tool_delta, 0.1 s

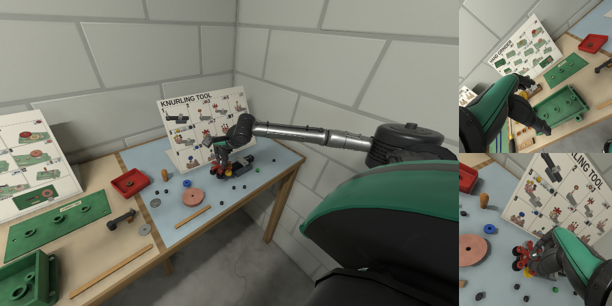R -14 427 496, 0 100 -1, -49 1 87, 12, tips 15 28 125, 15 64 125, 7 45 63, -10 43 57, -22 42 51. L -458 267 74, 0 100 0, 61 0 -79, 96, tips 15 12 123, 21 -106 124, 4 -106 125, -13 -107 122, -28 -104 102. Base. Head -38 34. Camera 1369, 3 61 79, 100 -4 0

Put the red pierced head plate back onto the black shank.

R500500504500500500488t500509498i501491498m500500500r500499501l500500500 L500500500 E501500
